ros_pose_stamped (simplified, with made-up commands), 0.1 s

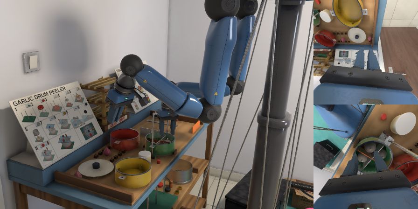R 358 -33 901, 1 0 -100, 70 72 1, 47. L 409 367 1094, 39 -8 -92, 20 98 0, 14. Base. Camera -168 1253 1480, 40 -87 -30, -91 -42 3
right_pose: {position: {x: 0.3579, y: -0.0330, z: 0.9010}, orientation: {x: 0.375, y: 0.927, z: 0.002, w: 0.002}}
right_gripper: {position: 0.0473}
left_pose: {position: {x: 0.4093, y: 0.3671, z: 1.0944}, orientation: {x: 0.100, y: 0.974, z: -0.019, w: 0.202}}
left_gripper: {position: 0.0142}
base: {forward: 0.0000, left: 0.0000, turn_left: 0.000}

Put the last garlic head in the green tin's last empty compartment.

right_pose: {position: {x: 0.3439, y: -0.0776, z: 0.9302}, orientation: {x: 0.391, y: 0.920, z: 0.004, w: 0.011}}
right_gripper: {position: 0.0623}
left_pose: {position: {x: 0.4088, y: 0.3664, z: 1.0946}, orientation: {x: 0.100, y: 0.974, z: -0.019, w: 0.202}}
base: {forward: -0.0001, left: 0.0002, turn_left: 0.000}
